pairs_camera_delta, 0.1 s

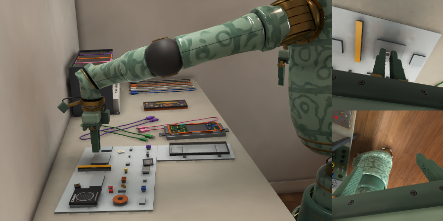R 486 -122 1606, 4 95 30, 76 -22 61, 110. L -208 109 1224, 2 95 31, 1 -31 95, 10. Base. Camera 1285, -3 -95 -31

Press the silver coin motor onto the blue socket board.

R: position x=+0 y=+0 z=+0 | L: position x=+42 y=-22 z=+22 rotation rx=-0.1 ry=-0.8 rz=-0.8 grip=-10 | base forward=+0 left=+0 turn_left=+0.0
